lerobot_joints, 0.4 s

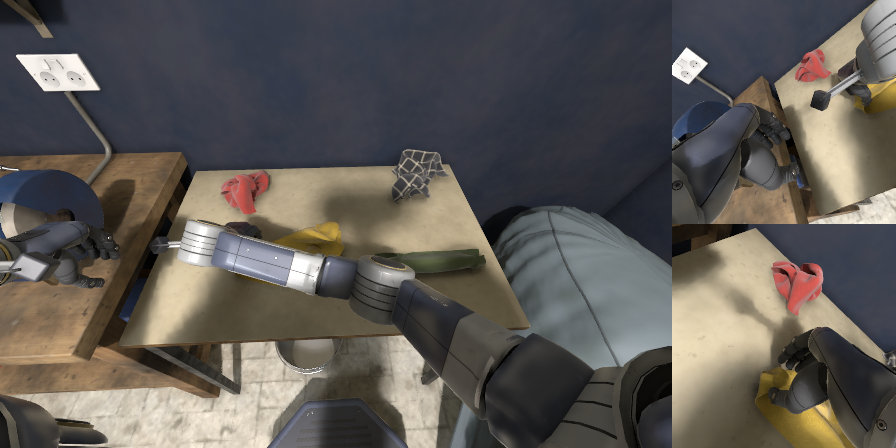R joints -32 60 -54 52 9 -83 73, 496 216 835, 0 0 -100, 100 0 0, 36, tips 15 21 124, 21 72 125, 4 72 125, -12 73 122, -28 75 109. L joints 86 45 -41 124 58 -105 0, 369 383 1002, 9 0 -100, -100 -1 -9, 35, tips 15 -22 124, 21 -72 125, 4 -73 125, -12 -73 122, -28 -75 109. Torso joints 545. Base. Head -3 50. Camera 110 -2 1402, 64 -4 -77, -5 -100 0
{"right_j1.pos": -32.5, "right_j2.pos": 59.7, "right_j3.pos": -54.4, "right_j4.pos": 51.7, "right_j5.pos": 9.3, "right_j6.pos": -83.4, "right_j7.pos": 73.0, "right_grip.pos": 38, "right_thumb_x.pos": 15.2, "right_thumb_y.pos": 21.1, "right_thumb_z.pos": 124.5, "right_index_x.pos": 21.1, "right_index_y.pos": 72.4, "right_index_z.pos": 125.3, "right_middle_x.pos": 4.1, "right_middle_y.pos": 72.4, "right_middle_z.pos": 125.4, "right_ring_x.pos": -12.4, "right_ring_y.pos": 72.8, "right_ring_z.pos": 121.8, "right_little_x.pos": -27.7, "right_little_y.pos": 74.7, "right_little_z.pos": 108.9, "left_j1.pos": 85.6, "left_j2.pos": 44.6, "left_j3.pos": -40.6, "left_j4.pos": 124.5, "left_j5.pos": 58.4, "left_j6.pos": -105.3, "left_j7.pos": -0.2, "left_grip.pos": 37, "left_thumb_x.pos": 15.0, "left_thumb_y.pos": -22.0, "left_thumb_z.pos": 123.9, "left_index_x.pos": 20.7, "left_index_y.pos": -72.0, "left_index_z.pos": 125.2, "left_middle_x.pos": 4.1, "left_middle_y.pos": -72.7, "left_middle_z.pos": 125.1, "left_ring_x.pos": -12.5, "left_ring_y.pos": -72.6, "left_ring_z.pos": 121.8, "left_little_x.pos": -27.5, "left_little_y.pos": -75.1, "left_little_z.pos": 109.2, "t1.pos": 545.1, "forward.pos": 0.0, "left.pos": 0.0, "turn_left.pos": 0.0, "pan.pos": -3.1, "tilt.pos": 49.9}

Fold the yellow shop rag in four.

{"right_j1.pos": -29.6, "right_j2.pos": 60.3, "right_j3.pos": -53.6, "right_j4.pos": 57.5, "right_j5.pos": 9.8, "right_j6.pos": -88.0, "right_j7.pos": 70.8, "right_grip.pos": 38, "right_thumb_x.pos": 15.1, "right_thumb_y.pos": 21.3, "right_thumb_z.pos": 124.5, "right_index_x.pos": 21.2, "right_index_y.pos": 72.4, "right_index_z.pos": 125.2, "right_middle_x.pos": 3.9, "right_middle_y.pos": 72.8, "right_middle_z.pos": 125.2, "right_ring_x.pos": -12.4, "right_ring_y.pos": 73.1, "right_ring_z.pos": 121.8, "right_little_x.pos": -27.8, "right_little_y.pos": 74.4, "right_little_z.pos": 109.0, "left_j1.pos": 85.5, "left_j2.pos": 44.6, "left_j3.pos": -40.7, "left_j4.pos": 124.9, "left_j5.pos": 58.3, "left_j6.pos": -105.5, "left_j7.pos": 0.2, "left_grip.pos": 37, "left_thumb_x.pos": 15.1, "left_thumb_y.pos": -21.7, "left_thumb_z.pos": 124.0, "left_index_x.pos": 20.7, "left_index_y.pos": -72.4, "left_index_z.pos": 125.2, "left_middle_x.pos": 4.1, "left_middle_y.pos": -72.8, "left_middle_z.pos": 125.0, "left_ring_x.pos": -12.5, "left_ring_y.pos": -72.4, "left_ring_z.pos": 121.8, "left_little_x.pos": -27.4, "left_little_y.pos": -75.0, "left_little_z.pos": 109.2, "t1.pos": 545.1, "forward.pos": 0.2, "left.pos": 0.0, "turn_left.pos": 0.0, "pan.pos": -3.1, "tilt.pos": 49.9}
